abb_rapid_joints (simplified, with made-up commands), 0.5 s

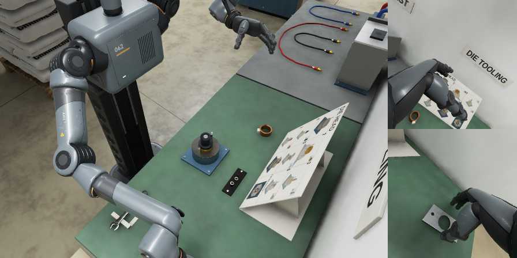R joints 36 44 -26 67 54 -52 -2, 713 -377 50, 2 0 -100, 98 22 2, 72, tips 17 3 123, 28 91 124, 6 91 124, -13 40 67. L joints 169 20 145 144 -55 -70 -61, 468 228 404, 61 -75 -27, -78 -62 -3, 96, tips 17 13 122, 29 -106 123, 6 -107 125, -18 -107 121. Torso joints 687. Base. Camera 831 -518 918, -43 49 -76, 78 63 -3
T_ROB_R: MoveAbsJ [36.2,44.0,-25.6,66.5,53.8,-52.2,-2.4], v10, fine, tool0;
T_ROB_R: g_MoveTo 71.7;
T_ROB_R: Set_thumb [16.8,2.7,123.4];
T_ROB_R: Set_index [27.6,90.9,124.4];
T_ROB_R: Set_middle [5.6,90.9,124.1];
T_ROB_R: Set_ring [-13.1,39.9,66.6];
T_ROB_L: MoveAbsJ [169.1,20.5,145.3,143.8,-55.0,-70.4,-61.4], v10, fine, tool0;
T_ROB_L: g_MoveTo 96.0;
T_ROB_L: Set_thumb [16.8,12.6,122.0];
T_ROB_L: Set_index [29.1,-106.0,123.5];
T_ROB_L: Set_middle [5.6,-106.9,124.6];
T_ROB_L: Set_ring [-18.0,-107.0,121.0];
Set_torso [686.6];
Set_base [0.0,0.0,0.0];

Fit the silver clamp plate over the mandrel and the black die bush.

T_ROB_R: MoveAbsJ [35.7,43.4,-25.8,65.8,53.4,-51.0,-2.6], v10, fine, tool0;
T_ROB_R: g_MoveTo 72.0;
T_ROB_R: Set_thumb [16.9,2.5,123.4];
T_ROB_R: Set_index [27.5,91.1,124.4];
T_ROB_R: Set_middle [5.6,91.1,124.1];
T_ROB_R: Set_ring [-13.1,39.9,66.7];
Set_base [0.1,0.0,0.0];
